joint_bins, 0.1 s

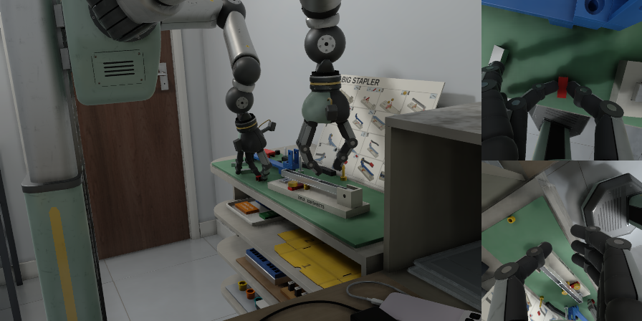R joints 118 51 -129 125 -67 5 -7, 425 -266 943, -1 0 -100, -97 23 1, 26, tips 0 -23 145, 23 21 147, 0 21 147, -23 21 147. L joints 93 24 -128 122 -64 -30 -66, 414 160 809, 24 11 -96, 32 -95 -3, 9, tips 0 15 144, 23 -81 144, 0 -11 145, -23 -87 142. Torso joints 754. Base. Camera 30 -1125 1203, 24 94 -25, 96 -26 -6

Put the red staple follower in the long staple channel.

128 128 128 128 128 128 128 52 128 128 128 128 128 128 128 128 128 128 128 128 128 128 128 128 128 128 128 0 128 128 128 128 128 128 128 128 128 128 128 128 128 128 128 128
